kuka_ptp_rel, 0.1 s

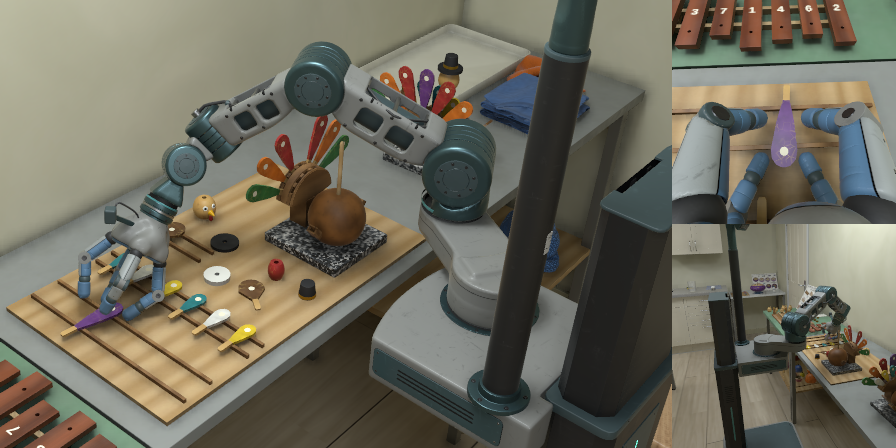R joints 31 -60 57 79 -37 16 95, 584 342 44, 2 66 -75, 69 -55 -47, 60, tips 0 -39 158, 40 0 157, 0 40 157, -40 0 157. Torso joints 585. Base. Camera -515 1151 1114, 51 -66 -56, -76 -64 6

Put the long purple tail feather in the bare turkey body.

PTP_REL {A1 0.08, A2 -0.08, A3 -0.09, A4 0.10, A5 0.00, A6 -0.04, A7 -0.02}
GRIP(52.2)
SET_thumb({thumb_x 0.0, thumb_y 1.5, thumb_z 0.0})
SET_index({index_x -1.3, index_y 0.0, index_z 0.0})
SET_middle({middle_x 0.0, middle_y -1.5, middle_z -0.1})
SET_ring({ring_x 1.5, ring_y 0.0, ring_z -0.1})
